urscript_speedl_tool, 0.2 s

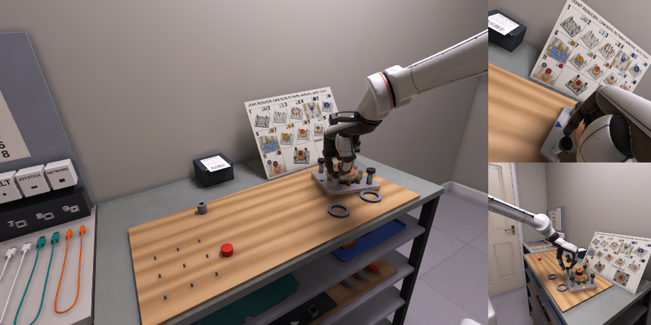R 252 369 691, -1 100 0, -19 0 98, 15, tips 18 42 177, 26 92 178, 9 63 99, -14 58 88, -31 57 80. Base. Camera 1257, -3 42 91, 100 8 0

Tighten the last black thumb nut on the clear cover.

speedl(in_tool([0.000, 0.000, 0.000, 0.00, 0.00, 0.00]), a=5)
rq_move(249)
set_thumb([-0.042, 0.036, -0.002])
set_index([0.042, -0.034, -0.002])
set_middle([0.000, 0.000, 0.000])
set_ring([0.000, 0.000, 0.000])
set_little([0.000, 0.000, 0.000])
set_base([0.000, 0.000, 0.00])
